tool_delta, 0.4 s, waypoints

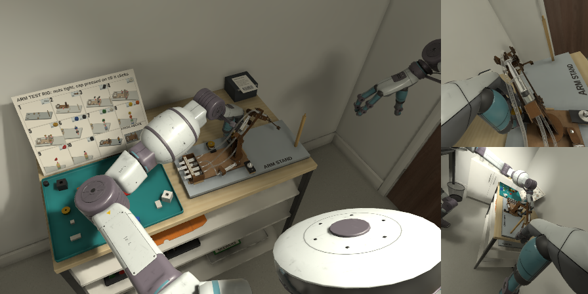R 605 792 903, -1 100 0, -100 -1 -1, 119, tips 21 -14 152, 30 130 154, 6 130 155. L 80 937 913, 3 100 1, -59 2 -81, 16, tips 21 -36 153, 34 -74 155, 9 -71 155. Base. Camera 1015, 3 75 67, 100 -4 0

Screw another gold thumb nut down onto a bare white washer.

R500500500t500500500i500500500m500500500 L500500497500500500485t502483495i498512496m499507497 B500500500
